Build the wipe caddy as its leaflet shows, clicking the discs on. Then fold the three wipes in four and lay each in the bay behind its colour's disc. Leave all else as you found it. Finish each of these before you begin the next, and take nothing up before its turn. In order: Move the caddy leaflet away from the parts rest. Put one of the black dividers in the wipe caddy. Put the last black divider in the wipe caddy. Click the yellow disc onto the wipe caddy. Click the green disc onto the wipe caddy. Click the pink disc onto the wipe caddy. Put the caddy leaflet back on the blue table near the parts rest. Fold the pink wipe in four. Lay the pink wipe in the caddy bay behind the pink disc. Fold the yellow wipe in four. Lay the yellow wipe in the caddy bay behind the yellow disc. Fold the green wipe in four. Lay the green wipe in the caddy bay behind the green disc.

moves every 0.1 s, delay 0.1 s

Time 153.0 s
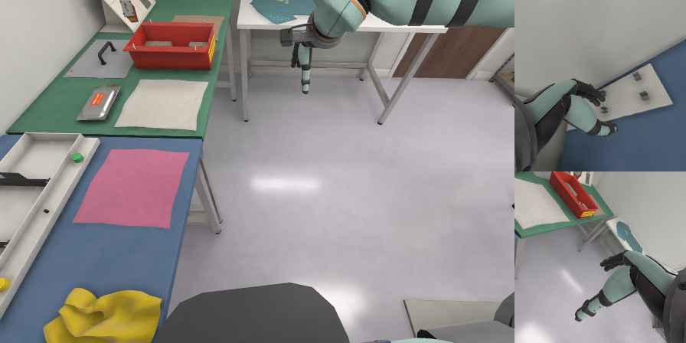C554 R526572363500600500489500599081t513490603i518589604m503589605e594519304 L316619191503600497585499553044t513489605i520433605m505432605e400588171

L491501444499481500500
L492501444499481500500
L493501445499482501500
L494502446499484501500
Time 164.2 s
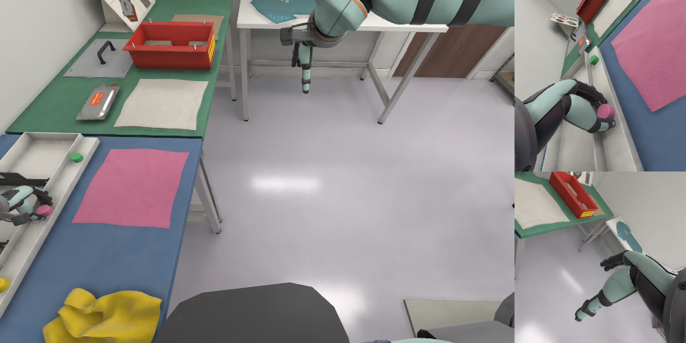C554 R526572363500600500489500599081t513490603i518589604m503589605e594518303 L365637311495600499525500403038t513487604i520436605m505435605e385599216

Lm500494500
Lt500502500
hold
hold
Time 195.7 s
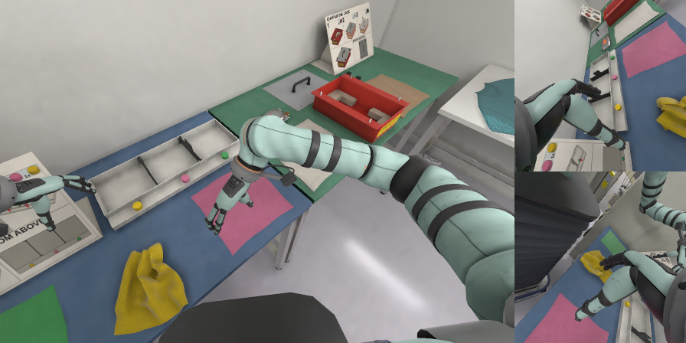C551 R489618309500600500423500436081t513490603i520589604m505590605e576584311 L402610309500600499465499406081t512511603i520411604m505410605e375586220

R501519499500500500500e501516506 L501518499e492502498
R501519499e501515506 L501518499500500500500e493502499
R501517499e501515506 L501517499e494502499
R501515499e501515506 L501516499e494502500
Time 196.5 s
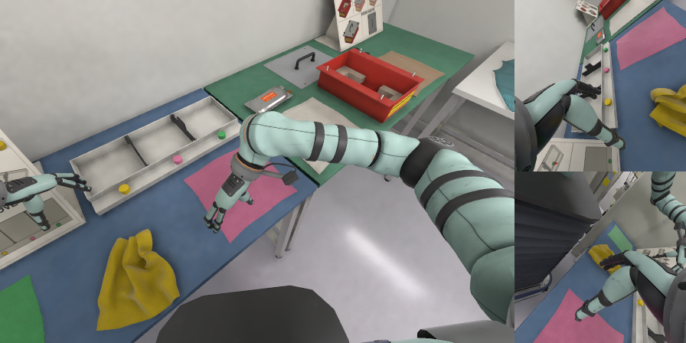C554 R490616303500600500423500436081t513490603i520589604m505590605e578577310 L402608302500600499465499406081t512511603i520411604m505410605e370566212

R501504499e501504507 L502504498e497491501
Re500499503 Le498490501
L501498499501500500500
hold
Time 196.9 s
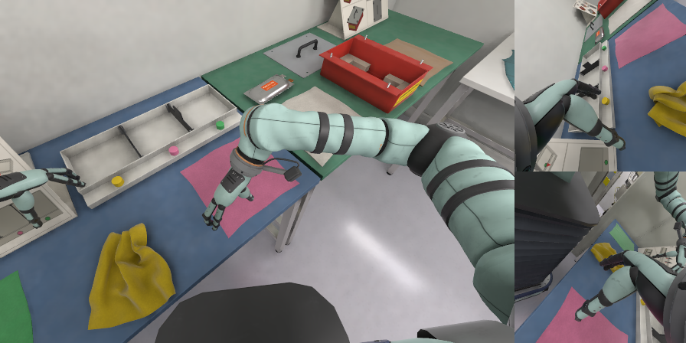C554 R490613301500600500423500436081t513490603i520589604m505590605e578573310 L403605300500600500465499406081t512511603i520411604m505410605e369559210

hold
hold
B504497500
B513489500
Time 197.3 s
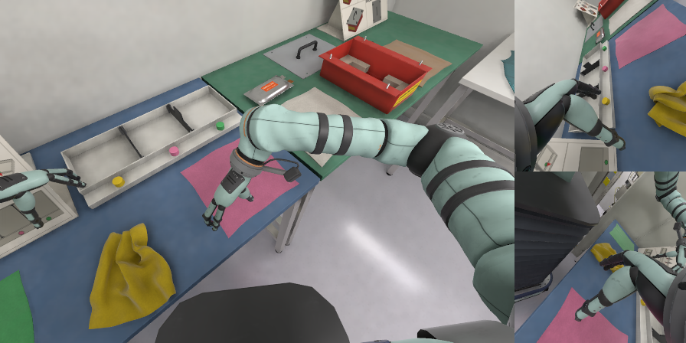C554 R490614301500600500423500436081t513490603i520589604m505590605e579574312 L403606301500600500465500406081t512511603i520411604m505410605e370560211

B524479500
B533470500
B538465500
B539465500
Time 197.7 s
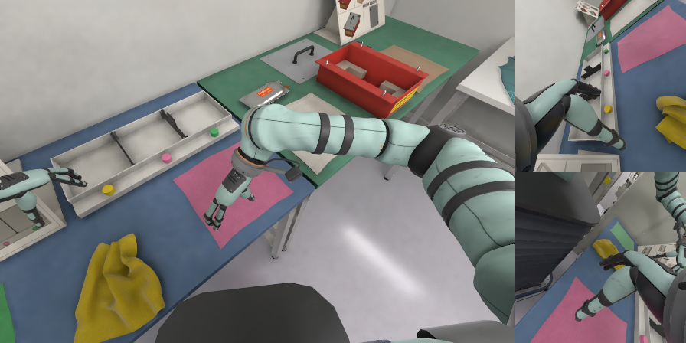C554 R491614302500600500423500436081t513490603i520589604m505590605e582574314 L404606302500600500465500406081t512511603i520411604m505410605e372559215

L500499499 B536469500
B528475499
B516485499
hold
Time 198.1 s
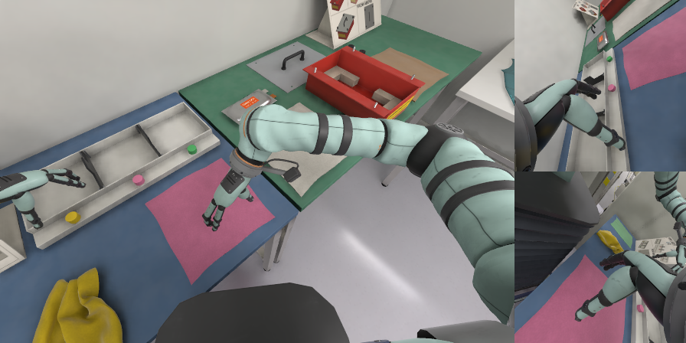C555 R489614300500600499423499436081t513490603i520589604m505590605e577574309 L402606299500600499465499406081t512511603i520411604m505410605e369559207

hold
hold
hold
hold
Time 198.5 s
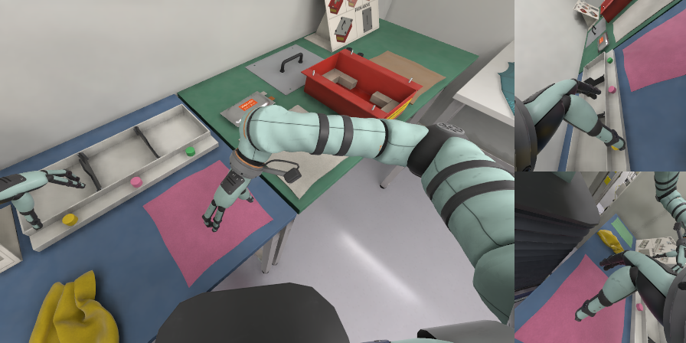C554 R490614301500600500423500436081t513490603i520589604m505590605e579574312 L403606301500600500465500406081t512511603i520411604m505410605e370560211

hold
hold
hold
R500498497501500500500
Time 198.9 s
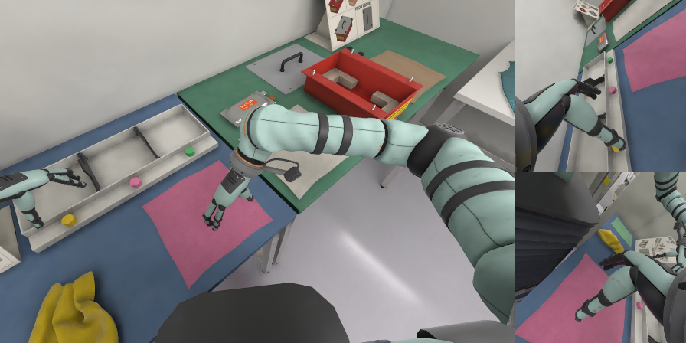C554 R490614301500600499423500436081t513490603i520589604m505590605e578574310 L402606300500600500465500406081t512511603i520411604m505410605e369560210

hold
R501500500t500504501i500493501m500496500 L505499502500501500500t500491501i500504501m500504500
R500501499t500509501i500487501m500490500 L514502508500504500500t500485502i500510501m500510500
R498502497t500511501i500486501m500488500 L523506514500507500500t500484501i500512501m500512500
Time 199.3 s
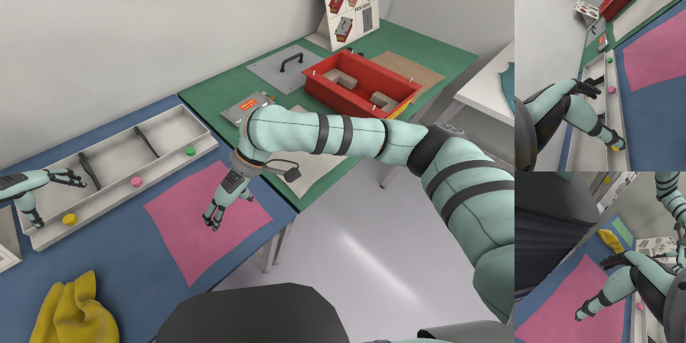C554 R490614301500600500423500436081t513491604i520585605m505588605e578574311 L404606302500600500464500407081t512507604i520413605m505412605e369559213

R496504496t500513500i500488500m500488500 L531508520500509500500t500488500i500511500m500512500e500515536
R495505495t500511500i500496500m500488500 L537510524500511500500t500491500i500510500m500512500e504528543
R495505494t500506500i500496500m500495500 L540510525501512500500t500495500i500503500m500505500e509535544
R495506493t500506500i500496500m500495500 L541510525501512500500i500504500m500505500
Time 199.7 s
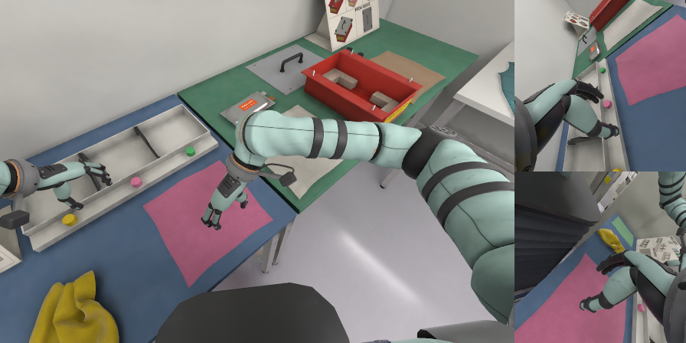C554 R487617299500600500423500436053t513506605i520572605m505572605e576576310 L420611313499600500448499414050t512491605i520428606m505428605e370569230

R495506494t500506500i500497500m500498500 L541510525500512499500t500498500i500499500m500501500
R495504494t500501500i501500500m500499500 L541510525500513499500t501492499i500503499m500503499
R496504495t500505500i500498500m500497500 L541510525501513500500t500500499i500502500m500502500
R497504496t501514498i500492499m500492498 L540510525501512500500t500495500i500503500m500504500
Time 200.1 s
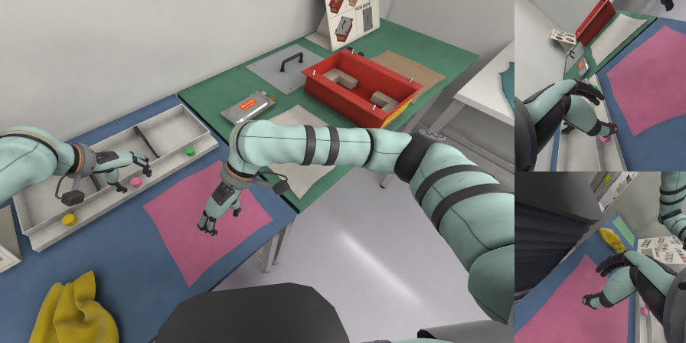C554 R485619297500600500423500436047t513510605i520570606m505570605e573578310 L435616323500600499435499424045t513487604i520429605m505430605e378581249

R497502496t500502500i500499500m500499500 L536509522501510500500t500504500m500501500
R498501496t500496500m500501500 L530507518501509500500
R499501497 L522505512501507500500
R499501498 L514502507501504499500
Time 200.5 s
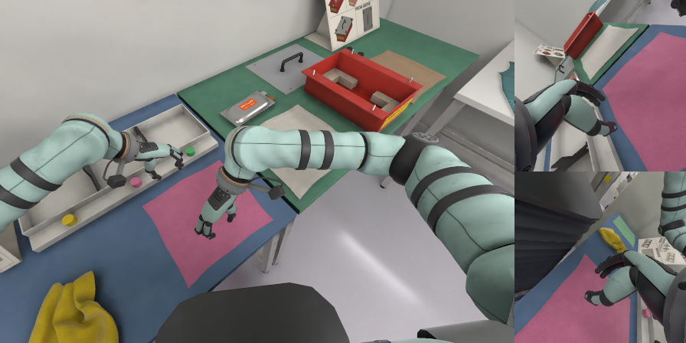C554 R483621295500600500423500436044t513512604i520568605m505568605e572579309 L449621333499600500424499436045t513489604i520431606m505432605e387586262

L507500503
L502499500500500500500
hold
R501498499
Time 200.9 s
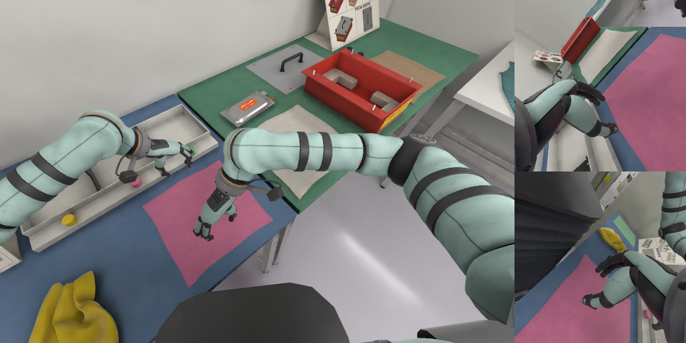C554 R483621295500600500423500436046t513510604i520569606m505569605e571579310 L451621334500600500423500436046t513490604i520431606m505431605e388587263

R502502499 L501502499
R503511499500500501500 L501511499501500500500
R504521498 L501521500501500499500e508517494
R504529498499500501500 L502530501501500499500
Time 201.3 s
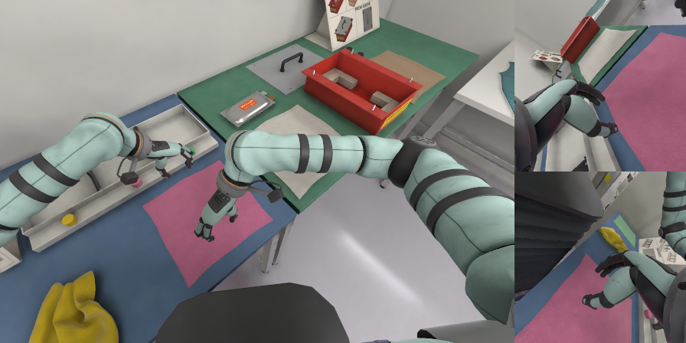C554 R483625295499600500423500436046t513510604i520569606m505569605e572583308 L451625334500600500423500437046t513490604i520431606m505431605e390590262

R504532498499500502500 L501532501501499499500
R503528499 L501527500
R502522499 L501521499501500500500
R501516498500500500500 L501516499
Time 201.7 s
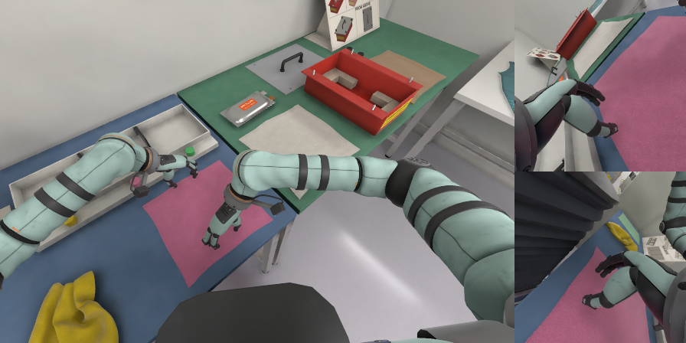C554 R485639295498600498423497436046t513510604i520569606m505569605e573591303 L451639335502600501423502436046t513490604i520431606m505431605e393597259

R501510499 L501510499
L500504499
hold
hold
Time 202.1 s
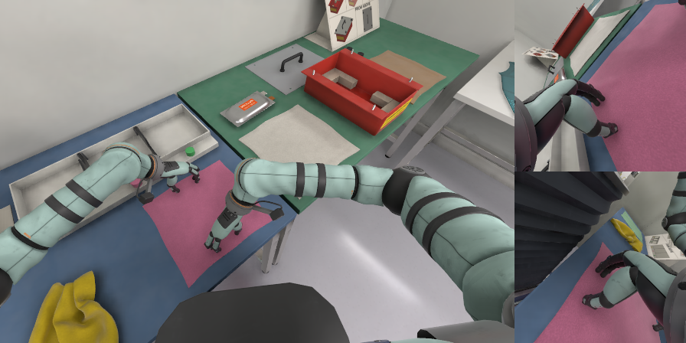C554 R485642295498600499423498436046t513510604i520569606m505569605e573592302 L451642335502600501423502436046t513490604i520431606m505431605e394598258

hold
hold
Rt499500500 Lt500501501
L500499500
Lt499501501
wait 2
R500500499
R500501499 L500501499
R500502499 L501503499t498501499
L500504500
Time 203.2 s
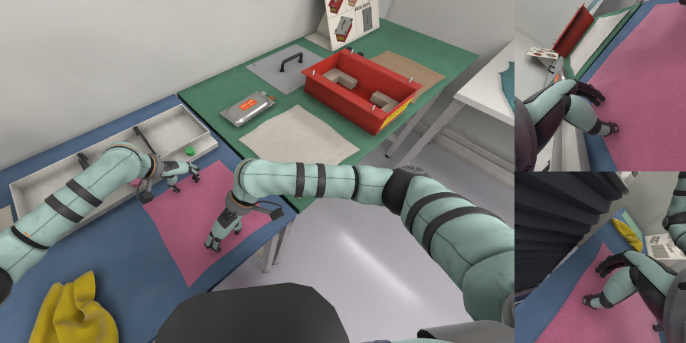C554 R484643295498600499423498436046t512510604i520569606m505569605e573593302 L451642335502600501423502436046t513490605i520431606m505431605e394598259

hold
L500503500
hold
R500502500t500500501
hold
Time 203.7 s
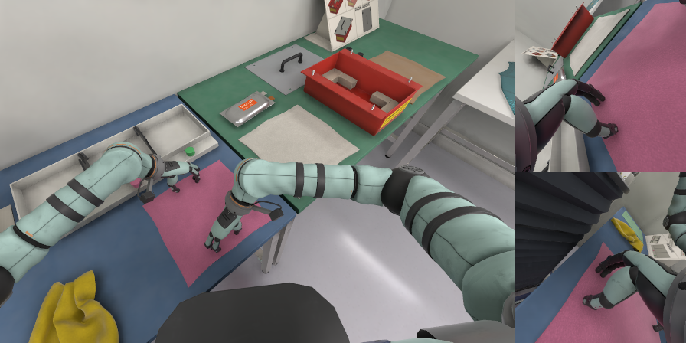C554 R484643296498600499423498436046t513510605i520569606m505569605e572592303 L451643336501600501423502436046t513490604i520432606m505432605e394598260

Rt500505500i500496500m500496500 Lt500495501i500504500m500504501
R501502500t500510500i500490500m500490500 Lt500490501i500510500m500510501
R501501500t500511500i500488500m500488501 Lt500488500i500512500m500512500
Rt500512500i500487500m500488500 Lt500495500i500513500m500513500
Rt500499500i500487500m500488500 Lt500500499i500511500m500502499
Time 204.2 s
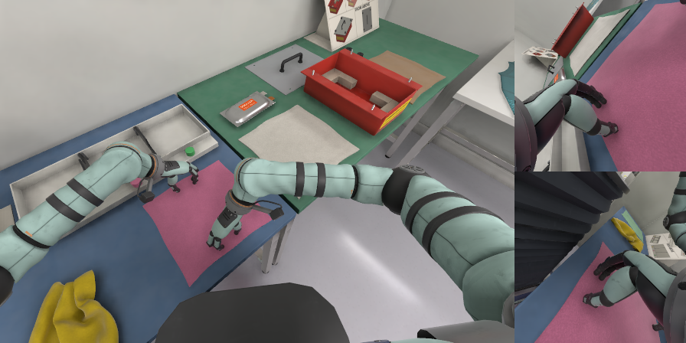C554 R485642296498600499423498436030t513513605i520556606m505556606e572592303 L451642336501600501423502436034t513490605i520445606m505442606e394598259

Rt501511498i499495499m500496498 Lt500488498i500504498m500504498
Rt502525494i498491496m500492496 Lt501475495i499507497m500509496
Rt503536489i498488494m499489494 Lt502465490i498512494m500514494
Rt503532489 L501502500i498510497
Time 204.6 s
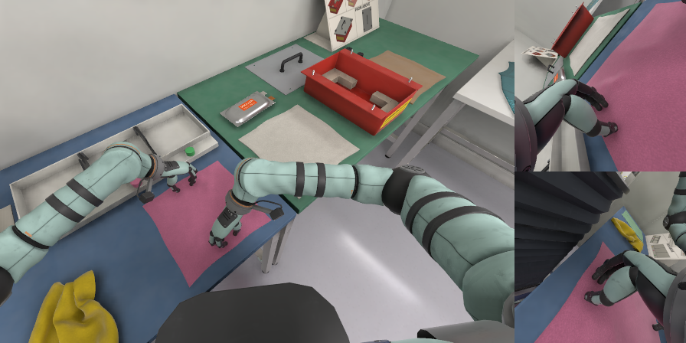C554 R485643295498600499423498436000t514536600i519544602m505545601e573592303 L451643335501600501423502436004t514470601i519455602m505452601e395598259

Rt502518492i499492497m499492497 Lt502475491i499508497m499509497
R501499499500500500500t499488506i501505504m501505505 L501498499500500500500t499513505i501491504m500495505
Rt499490506i501504503 Lm500497505
Rt499493505 Lt499511505i501493503m501496504
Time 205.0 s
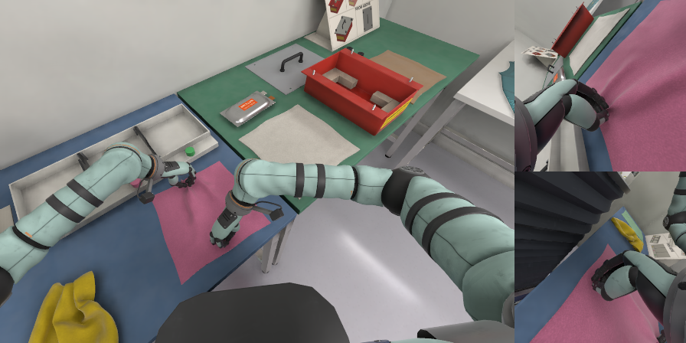C554 R485643295498600499423498436001t513533603i519545604m505547604e573592302 L451643335501600501423502436009t513473603i519450604m505451604e394598259

R501500499t500506499i500499500m500497499 Lt501492499i500502500m500502500
Rt502517493i498492497m499490496 Lt502479493i499510497m500508496
Rt503521490i498489496m499488494 Lt503473488i498514495m499512494
Rt501511495i499493498m500494498 Li498512495
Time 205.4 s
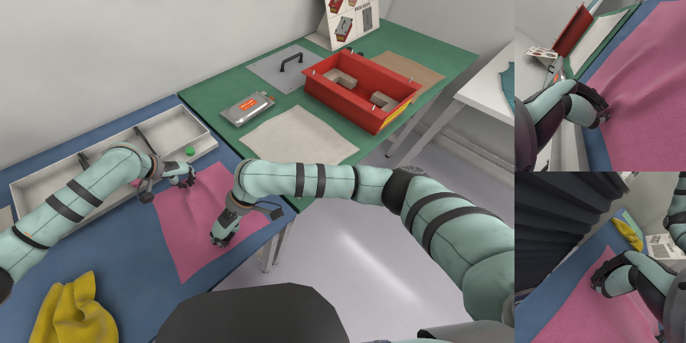C554 R485643295498600499423498436000t514540601i519545604m504541602e573593302 L451643335502600501423502436000t514464601i519454604m505455603e394598259

R501500500t499491503i501504501m501507502 Lt502483492
Ri501505501m501508503 Lt502484492i498510496
Lt502485494m500507497
Ri501505501m500503501 Lt501488494i499509497m500506497
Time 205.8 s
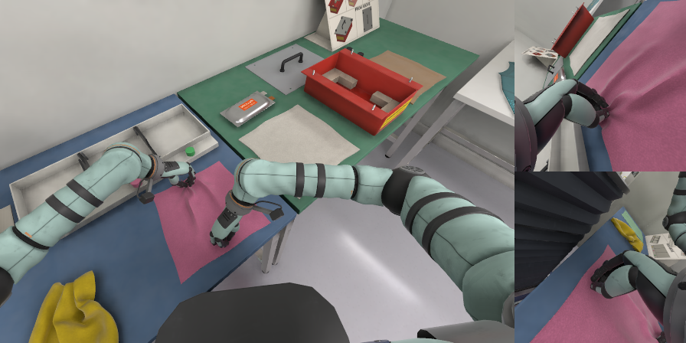C554 R485643295498600499423498436000t513534603i520546605m505547605e573592302 L451643335502600501423502436000t513463602i519454604m505455603e394598259

Rt500500501i500500501m500498500 Lt501489496i499508498m500505498
R501499499t500502501i500498501m500496500 Lt501490496
Ri500497501 L500499499
R501498500t500503500i500496500m500496500 L500498499m500506498
R501496500t500504500i500494499m500496500 L501496499
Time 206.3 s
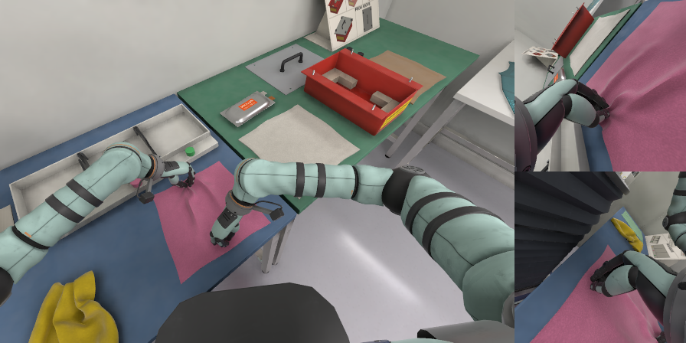C554 R485642295498600499423498436000t513535604i520545606m505544605e573592302 L451643335502600501423502436000t514464602i519454605m505456604e394598259

R500492499t500505500i500494499m500495500 L501492499
R500488499i500495499m500495500 L500487499t501489496
R501483499t500506498i499497499m499497499 L500482499
R501480499t501514495i497493497m499492496 L501479499
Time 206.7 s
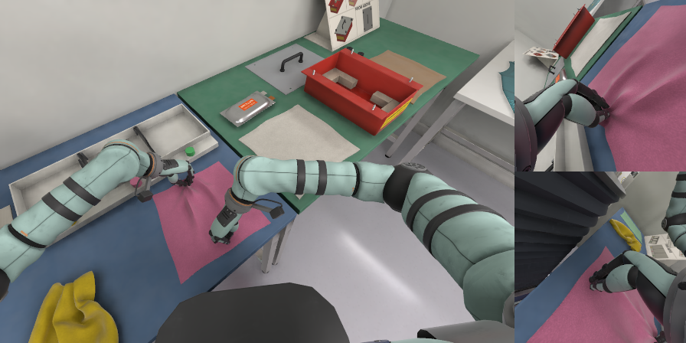C554 R485638295498600499423498436000t513535606i521541605m506542607e574590304 L451638335501600501423502436000t514464603i519454605m505456604e393596259

R501483499t500502499i499501500m500500499 L501483499i499508497
R501488499 L501488500
L501493500
Rt500507498i499497499m499497498
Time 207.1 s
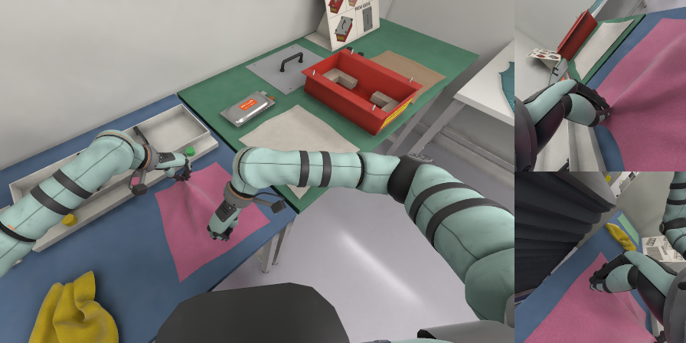C554 R485633295498600499423498436000t513535605i520543606m506542606e574587305 L451633335501600501423502436000t514464603i520454605m505456604e392593260

Rt500509497i499496499m499496498
hold
Rt500507497
Rt500504499i499498499m500498499
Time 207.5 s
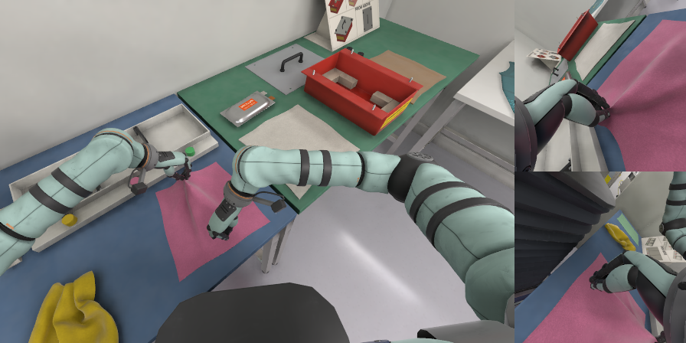C554 R485633295498600499423498436000t513537605i520542606m505542606e574587305 L451633335501600501423502436000t514464603i520454605m505456604e392593260

Rt500503499
hold
Rt500503499m500499499
hold
Rt501504498
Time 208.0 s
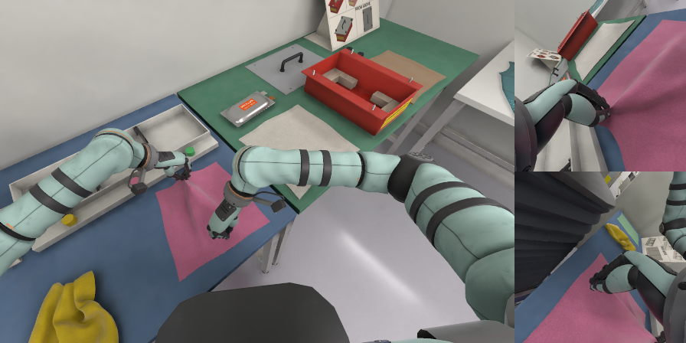C554 R485633295498600499423498436000t512535605i519540605m505542605e574587305 L451633335502600501423502436000t514464603i520454605m505456604e392593260

Rt501506498m499498499
hold
Rt501511497i499498499m499496498
Rm500496498
Rt501508497i500498499m500497498
Rt501506498i500499500m500498499
Rt501505498i501500500
Rt501507498i500499500
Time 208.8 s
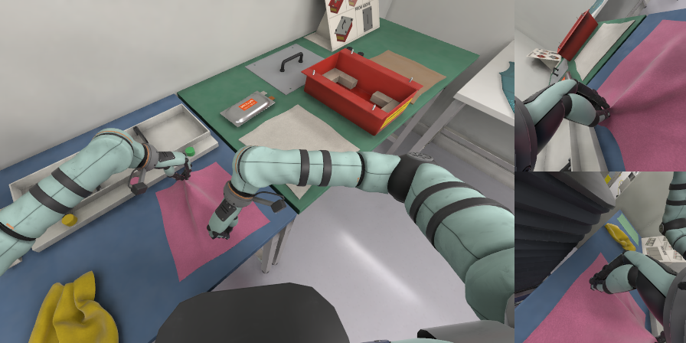C554 R485633295498600499423498436000t512536605i520541605m505542605e574587305 L451633335502600501423502436000t514464603i520454605m505456604e392593260

Rm500497499
Ri499498499
Rt501506498i499499499m500497499
Rt501505498
Rt501508497i499497499m500496498
Rt501510496i498495498m499495497
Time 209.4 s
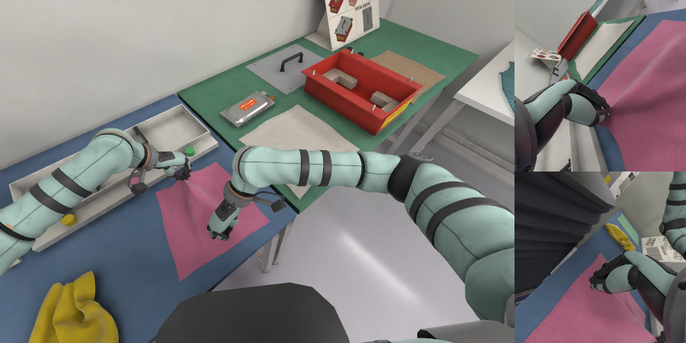C554 R485633295498600499423498436000t513537604i520542605m506542606e574587305 L451633335502600501423502436000t514464603i520454605m505456604e392593260

Rt501511496
Rt501510496
Rt501512495i498494498m500495497
Rt502513495m500494497
Rt502512495
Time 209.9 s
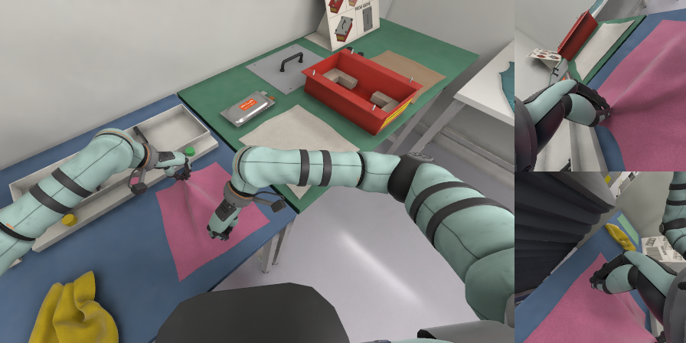C554 R485633295498600499423498436000t513538604i520542606m505541605e574587305 L451633335502600501423502436000t514464603i520454605m505456604e392593260

Rt501508497i499495498m500496498
Rt501506498i499496498m500497498
hold
Rt501509497i499495498m499496498
Rt501511496i498494498m499495497
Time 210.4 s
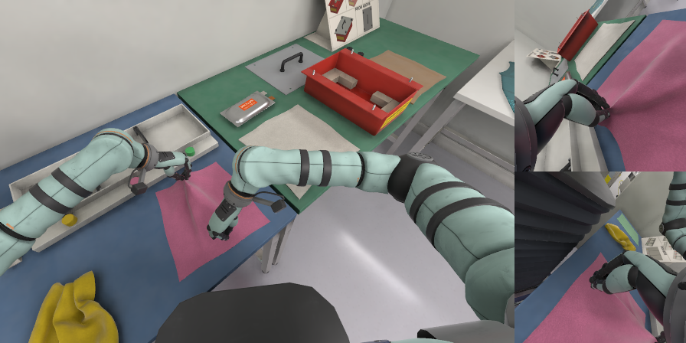C554 R485633295498600499423498436000t513537604i520542605m506542605e574587305 L451633335502600501423502436000t514464603i520454605m505456604e392593260

hold
Rt501509497i498495498m500495498
Rt501506497i499496498m500496498
Rt501506498m500497499
hold
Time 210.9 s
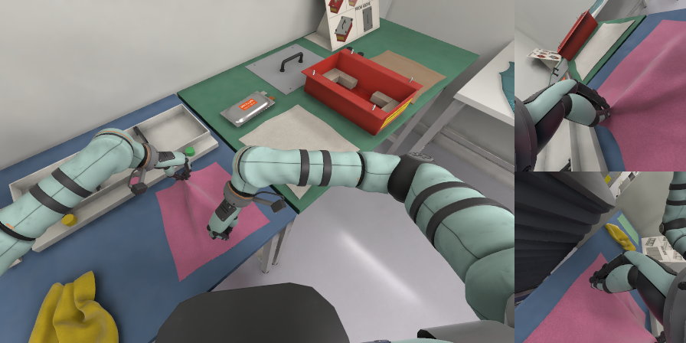C554 R485633295498600499423498436000t513538604i521542605m506542605e574587305 L451633335502600501423502436000t514464603i520454605m505456604e392593260

Rt501511496i498494498m499494497
Rt501510496i498495498m499495497
Rt500508497i498496499m499496498
Rt500506498
Rt500507497
Rt500505499i498496499m500497499
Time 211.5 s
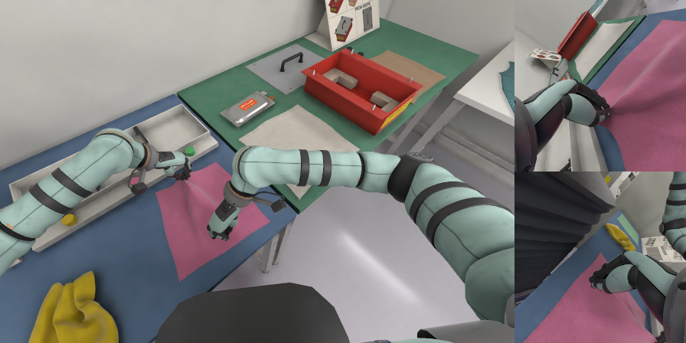C554 R485633295498600499423498436000t513538604i521542606m505542605e574587305 L451633335502600501423502436000t514464603i520454605m505456604e392593260

Rt500504499i499497499m500498499
hold
Rt500502499i500499499m500499499
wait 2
Rt500505498i499499499m499498499
hold
Rt501507498i499498500m499497499
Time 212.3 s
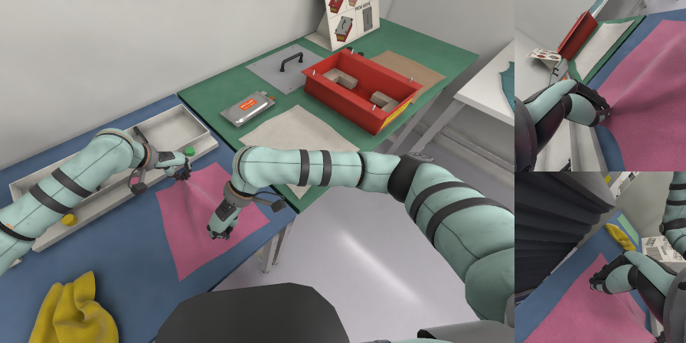C554 R485633295498600499423498436000t512536605i520540605m505542605e574587305 L451633335502600501423502436000t514464603i520454605m505456604e392593260

Rt501509497i499498499m500496498
Ri499497499
Rt501508497
Rt501508497
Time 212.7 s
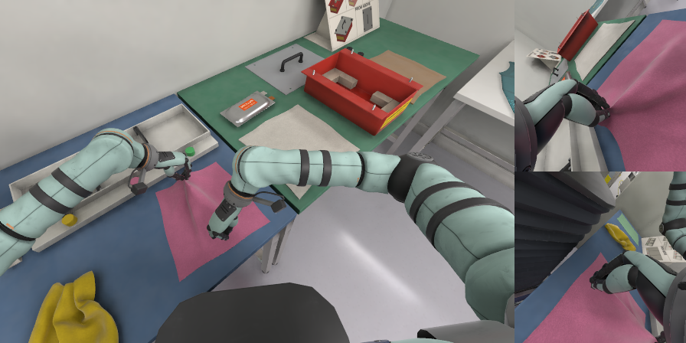C554 R485633295498600499423498436000t513538604i520542606m505541605e574587305 L451633335502600501423502436000t514464603i520454605m505456604e392593260

Rt501506498i499496499m500497499
Rt501505498
Ri499497499m500498499
Rt500503499i500498499
Rt500505498i499498499
Rt500506498i499497499m499497498
hold
Rt501508497
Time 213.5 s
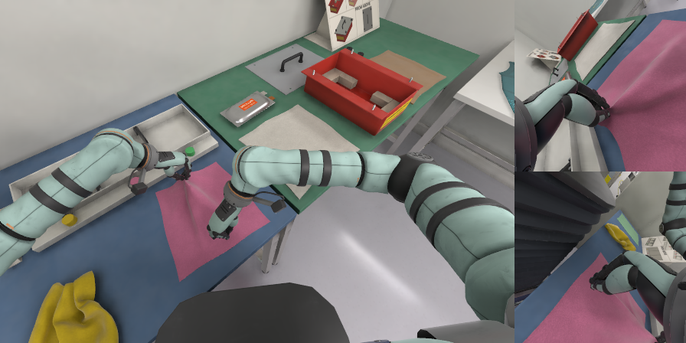C554 R485633295498600499423498436000t512537604i520541605m505541605e574587305 L451633335502600501423502436000t514464603i520454605m505456604e392593260

Rt501509497i499497498m500497498
Rt501509497i499496498m500496498
Rt501509497
Rt501508498i499497499m500497499
Rt501507498i499498500
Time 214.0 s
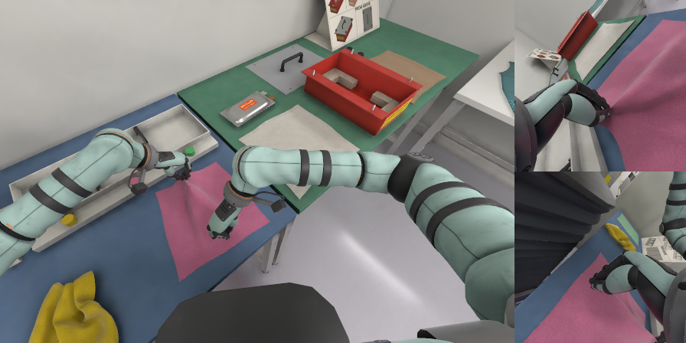C554 R485633295498600499423498436000t512537605i520540605m505541605e574587305 L451633335502600501423502436000t514464603i520454605m505456604e392593260

Rt501505498i500500499m500498499
Rt500503499i500499500m500499499
Rt500506498i499497499m499497499
Rt501510496i498494498m499495497
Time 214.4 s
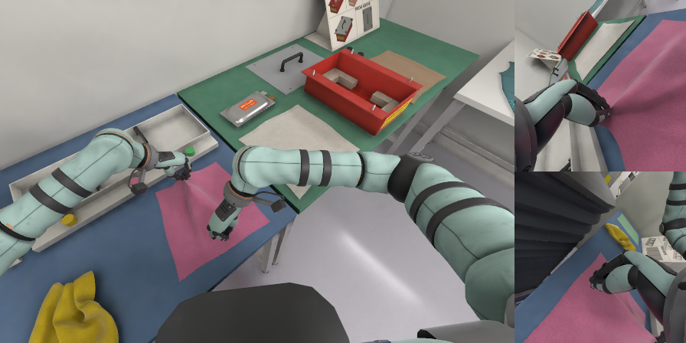C554 R485633295498600499423498436000t513537605i521543606m506542605e574587305 L451633335502600501423502436000t514464603i520454605m505456604e392593260

Rt500507497i498495498m499496498
Rt500506498i499496498m500497498
Rt501508497i498495498m500496498
Rt501511496i498494498m500495497
Rt501510496i498495498
Rt500507497i498495498m499496498
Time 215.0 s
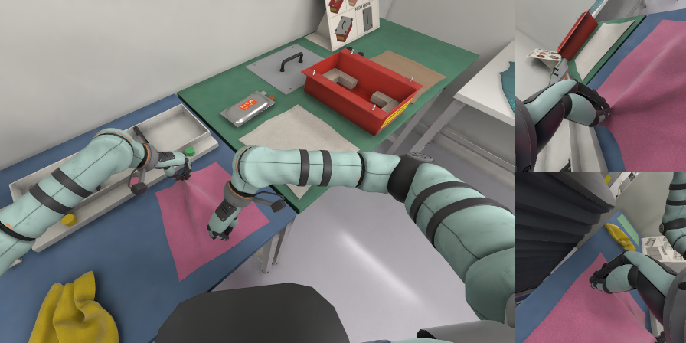C554 R485633295498600499423498436000t513539604i520542606m506541605e574587305 L451633335502600501423502436000t514464603i520454605m505456604e392593260

Rt500503499i499497499m499499499
Rt500504498m499498499
Rt501507498i499497499m500497499
Rt501508497
Rt501509497i499496498m500496498
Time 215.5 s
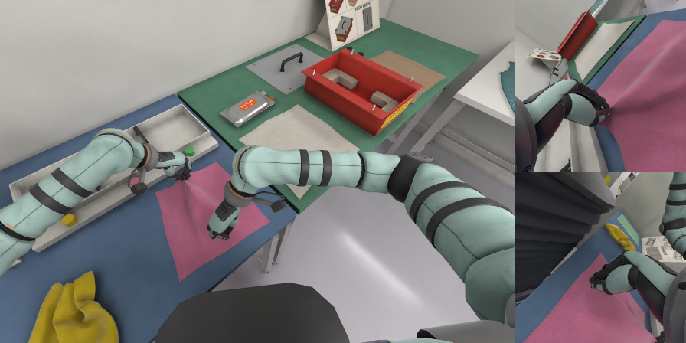C554 R485633295498600499423498436000t513538604i520541605m506541605e574587305 L451633335502600501423502436000t514464603i520454605m505456604e392593260

Rt500505498i499497499m500498499
Ri499498499
Ri499498499
Rt501507498
Ri499497499m499497499
Rm499497498
Rt500505499i500499500m500498499
Rt500503499m500499499
Rt500504498
Rt500503498
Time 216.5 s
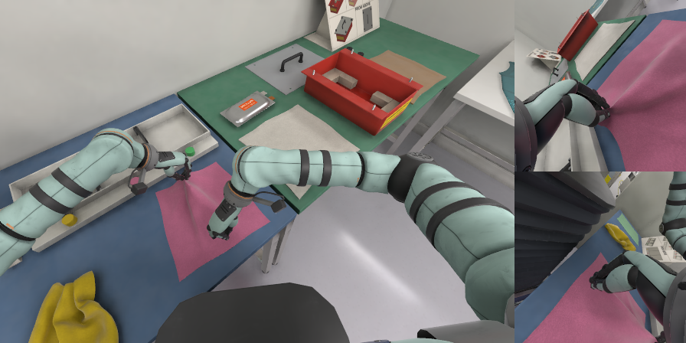C554 R485633295498600499423498436000t513537605i520542606m505542605e574587305 L451633335502600501423502436000t514464603i520454605m505456604e392593260

Rt500505498m500498499
Rt501509497i498495498m500496498
Rt501511496i498494498m500495497
Rt501509497i498495498m499496498
Rt500507497i498496498
Rt500505498i499497499m499497499
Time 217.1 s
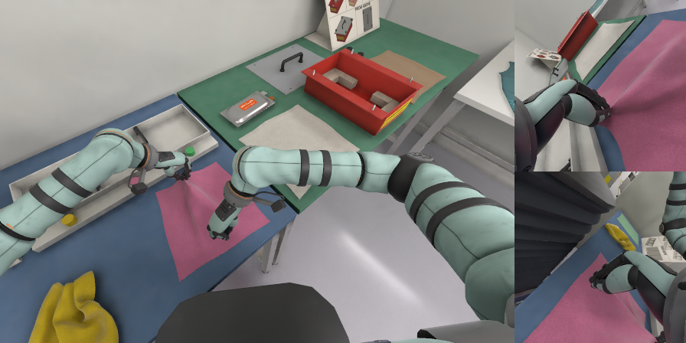C554 R485633295498600499423498436000t513538604i520541605m505541605e574587305 L451633335502600501423502436000t514464603i520454605m505456604e392593260

Rt501506498i499497499
R500499499t501506498i500499499m500499499
R497500499500501500500t500495500i501507501m501508500
R495501499501502500500t500480501i501520501m501518501
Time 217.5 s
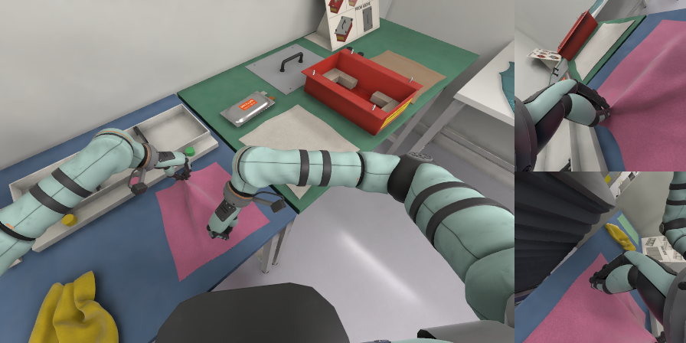C554 R484633295499600499422498437000t512536604i520543606m505544605e573587305 L451633335502600501423502436000t514464603i520454605m505456604e391593260

R495502499501502500500t500476501i501524501m501526501
R495502499500502499500t500476500i500522499m500520500
R496503499500502499500i499513498m500513499
R497504499
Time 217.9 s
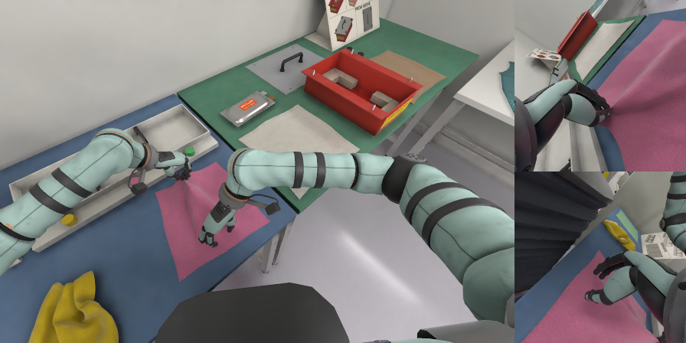C554 R482635295500600499421499439041t512513605i521566606m506567605e571588305 L451633335502600501423502436000t514464603i520454605m505456604e392593260

R498504498501501500500m500502500
R498505499i500501500
R499505499i500501500
R501505499
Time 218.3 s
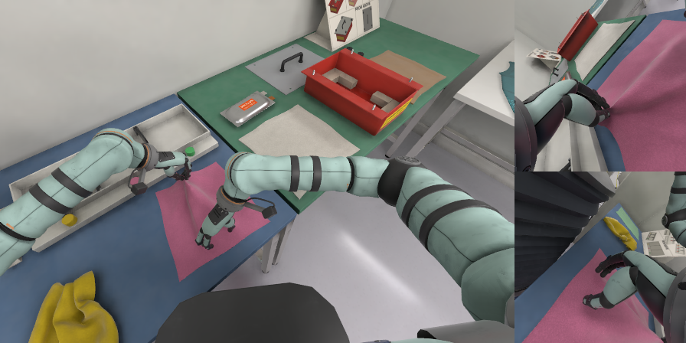C554 R481638295500600500420500440046t512510604i520568605m506569605e570589305 L451633335502600501423502436000t514464603i520454605m505456604e392593260

R501505499
R501505499
R501505499
R501505499
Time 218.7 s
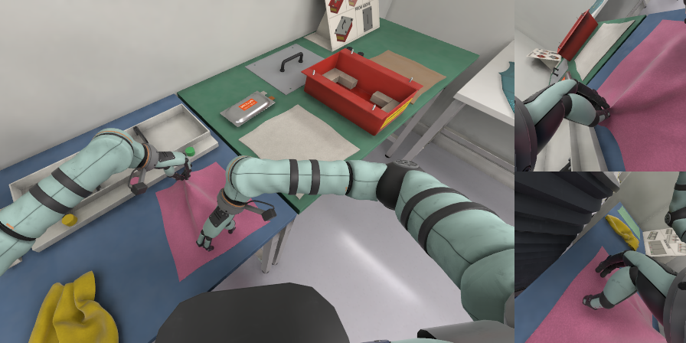C554 R481640295500600500420500440046t512510604i520569605m506569605e570591304 L451633335502600501423502436000t514464603i520454605m505456604e392593260

R501505499
R500504499
hold
hold
